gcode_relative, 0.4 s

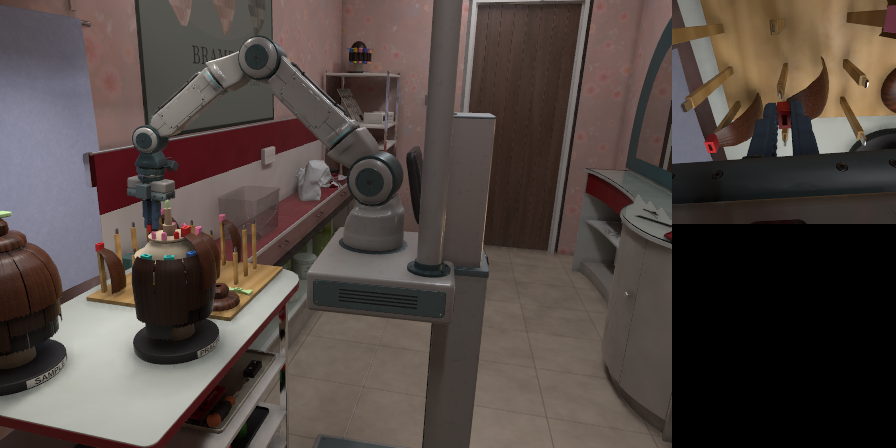R 649 0 992, 7 0 -100, -100 4 -7, 12. Base. Camera -76 1142 1355, 19 -94 -27, -98 -20 2

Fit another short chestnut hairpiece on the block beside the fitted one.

G91 G1 X-40.1 Y30.0 Z76.4 A-0.1 B0.5 C8.9 S6.6
